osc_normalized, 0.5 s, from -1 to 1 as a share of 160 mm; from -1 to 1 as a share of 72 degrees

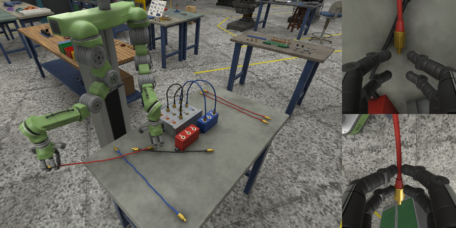R 95 -577 59, -1 -1 -100, 68 -73 0, 3, tips 18 -8 146, 18 11 147, -18 13 146, -18 -13 145. L 433 -177 35, 2 1 -100, -78 62 -1, 23, tips 18 19 147, 18 -20 147, -18 -19 147, -18 20 147. Base. Camera 916 -825 852, -41 68 -60, 86 51 -1

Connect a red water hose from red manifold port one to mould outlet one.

[0.000, -0.002, -0.001, 0.000, 0.000, 0.000, 1.00, 0.000, 0.000, 0.000, 0.000, 0.000, 0.000, 0.000, 0.000, 0.000, 0.000, 0.000, 0.000, -0.054, -0.057, -0.115, -0.001, 0.000, 0.005, 0.70, 0.000, 0.017, 0.012, 0.000, -0.023, 0.014, 0.000, -0.029, 0.014, 0.000, 0.023, 0.014, 0.000, 0.000, 0.000]
